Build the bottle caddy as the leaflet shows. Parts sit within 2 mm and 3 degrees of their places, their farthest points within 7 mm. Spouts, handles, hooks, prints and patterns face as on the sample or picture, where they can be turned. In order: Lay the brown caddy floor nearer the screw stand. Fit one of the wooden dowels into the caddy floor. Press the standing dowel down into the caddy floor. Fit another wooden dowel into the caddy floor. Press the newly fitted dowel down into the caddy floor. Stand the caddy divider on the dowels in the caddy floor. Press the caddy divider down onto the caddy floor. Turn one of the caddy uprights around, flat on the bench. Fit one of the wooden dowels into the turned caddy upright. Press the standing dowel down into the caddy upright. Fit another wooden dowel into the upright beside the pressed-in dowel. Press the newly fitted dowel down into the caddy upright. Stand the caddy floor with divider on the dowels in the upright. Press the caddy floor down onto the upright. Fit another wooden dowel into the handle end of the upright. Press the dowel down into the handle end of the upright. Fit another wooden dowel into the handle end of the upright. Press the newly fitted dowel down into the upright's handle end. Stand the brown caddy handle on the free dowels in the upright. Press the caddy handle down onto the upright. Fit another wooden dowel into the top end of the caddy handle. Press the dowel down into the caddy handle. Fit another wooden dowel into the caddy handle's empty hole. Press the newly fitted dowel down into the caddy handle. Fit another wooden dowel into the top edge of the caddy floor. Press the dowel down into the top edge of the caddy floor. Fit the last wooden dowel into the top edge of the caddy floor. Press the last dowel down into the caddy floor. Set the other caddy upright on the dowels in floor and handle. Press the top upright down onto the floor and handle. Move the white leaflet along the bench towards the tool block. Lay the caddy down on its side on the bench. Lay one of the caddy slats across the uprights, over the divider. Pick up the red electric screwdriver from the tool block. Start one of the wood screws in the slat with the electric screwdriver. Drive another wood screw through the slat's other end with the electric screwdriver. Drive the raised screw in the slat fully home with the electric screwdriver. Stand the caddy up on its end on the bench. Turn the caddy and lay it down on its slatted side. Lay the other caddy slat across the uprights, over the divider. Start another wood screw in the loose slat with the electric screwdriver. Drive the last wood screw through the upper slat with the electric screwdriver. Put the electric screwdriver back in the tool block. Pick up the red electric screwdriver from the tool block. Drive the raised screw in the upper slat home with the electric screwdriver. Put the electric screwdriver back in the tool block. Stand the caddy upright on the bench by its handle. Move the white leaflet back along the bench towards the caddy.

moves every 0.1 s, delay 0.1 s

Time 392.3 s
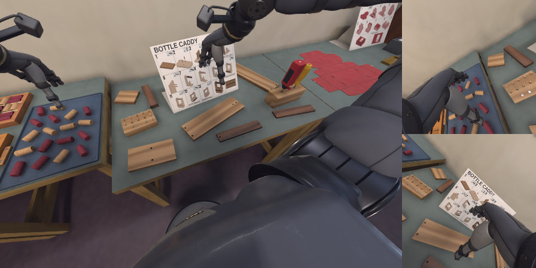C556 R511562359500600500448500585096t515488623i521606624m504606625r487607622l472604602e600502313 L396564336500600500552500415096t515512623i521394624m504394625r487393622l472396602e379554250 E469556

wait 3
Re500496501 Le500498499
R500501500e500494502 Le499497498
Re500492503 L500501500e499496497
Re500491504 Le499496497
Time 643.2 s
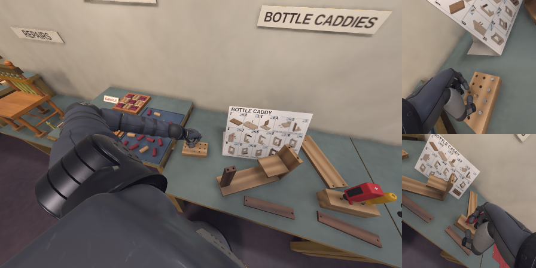C551 R636602259499600501518499598007t518531606i518563608m507544574r490540566l479539559e617553156 L493663369500600500429500430006t518468606i518437608m506457574r490460566l479461560e408574333 E540551

R508499496
hold
R500500500
hold
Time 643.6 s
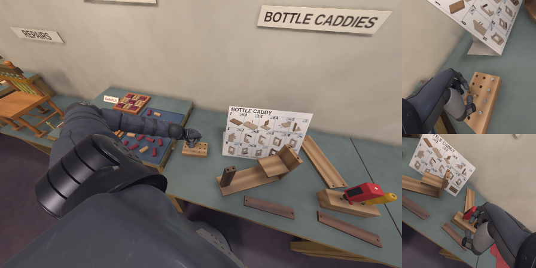C551 R639602257500600501519499598007t518531606i518563608m507544574r490540566l479539559e616553156 L493663369500600500429500430006t518468606i518437608m506457574r490460566l479461560e408574333 E540551

hold
L500502500
L500505500
L500509500
L500513500
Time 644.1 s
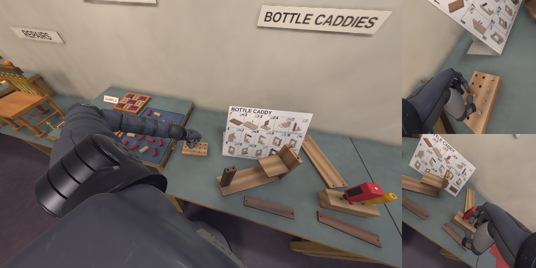C551 R639602257500600501519499598007t518531606i518563608m507544574r490540566l479539559e616553156 L493665369500600500429500430006t518468606i518437608m506457574r490460566l479461560e409575333 E540551

R500500500500501500500 L500513500500500501500
L500512500
L500511501500500500500
L500510500
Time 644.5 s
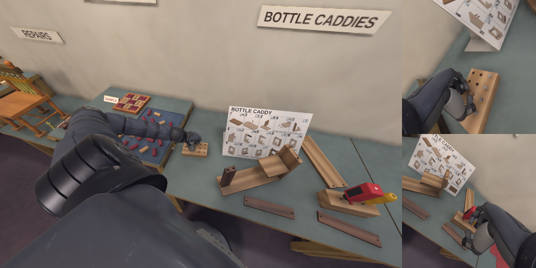C551 R639602257500600501520499598007t518531606i518563608m507544574r490540566l479539559e616552156 L493671369500600500429500430006t518468606i518437608m506457574r490460566l479461560e410579333 E540551

L500508500
L500506500
hold
hold
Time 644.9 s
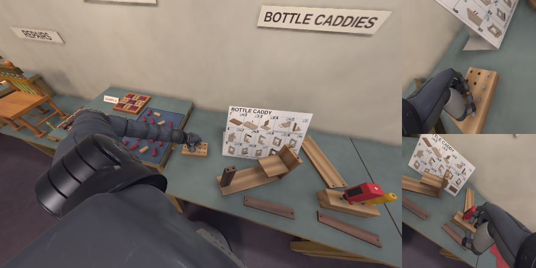C551 R639602257500600501520499598007t518531606i518563608m507544574r490540566l479539559e616552156 L493673369500600500429500430005t518467606i518437608m506457574r490460566l479461560e411581333 E540551

Lt500502501
Lt500496500i501505500
hold
Lt500496500
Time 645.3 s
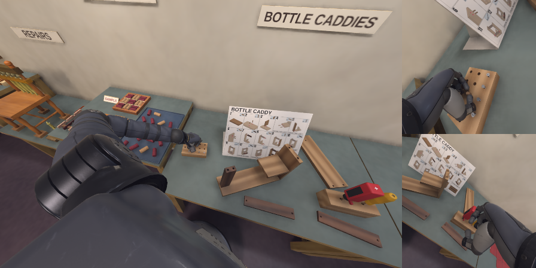C551 R639602257500600501520499598007t518531606i518563608m507544574r490540566l479539559e616552156 L493673369500600500429500430001t518465606i519441608m506457574r490460566l479461560e411581333 E540551

Lt500503500i500505500
hold
Li500504500
Li501504500
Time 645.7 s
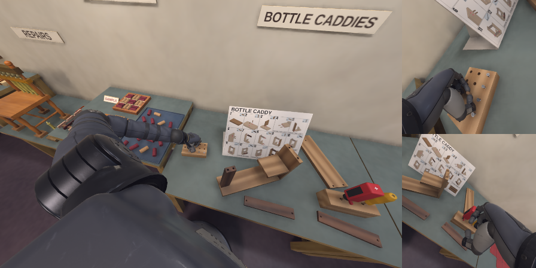C551 R639602257500600501520499598007t518531606i518563608m507544574r490540566l479539559e616552156 L493673369500600500429500430002t518468606i519445607m506457574r490460566l479461560e411581332 E540551

Lt500499500i500501500
Lt500496499i500502499m500500499r500500498l500500499
Lt500494498i500503498m500500497r500500497l501500497
Lt500496498
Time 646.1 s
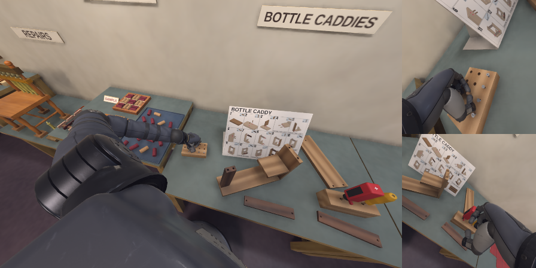C551 R639602257500600501520499598007t518531606i518563608m507544574r490540566l479539559e616552156 L493673369500600500429500430000t518466606i519447607m506457573r490460564l479461558e411581332 E540551

Lt501496498i501504498m500500497r500500497l501499497
Lm500500497r500500497
Lm500500497l500500498
Lt500496499m500500497r500500497l500500498
